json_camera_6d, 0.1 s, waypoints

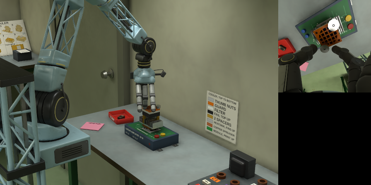R 24 48 2111, 1 95 32, 8 32 -95, 39, tips 0 -32 176, 30 124 158, 0 30 178, -30 124 157. Camera 896, 0 -95 -32
{"arm": {"position": [0.024, 0.048, 2.111], "rotation": [0.997, -0.031, 0.071, 0.077, 0.316, -0.946], "gripper": 0.039, "thumb": [0.000, -0.032, 0.176], "index": [0.030, 0.124, 0.158], "middle": [0.000, 0.030, 0.178], "ring": [-0.030, 0.124, 0.157]}}

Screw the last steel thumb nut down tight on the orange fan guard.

{"arm": {"position": [0.024, 0.042, 2.109], "rotation": [0.996, -0.030, 0.082, 0.087, 0.317, -0.944], "gripper": 0.048, "thumb": [0.000, -0.038, 0.176], "index": [0.030, 0.125, 0.156], "middle": [0.000, 0.035, 0.178], "ring": [-0.030, 0.123, 0.158]}}
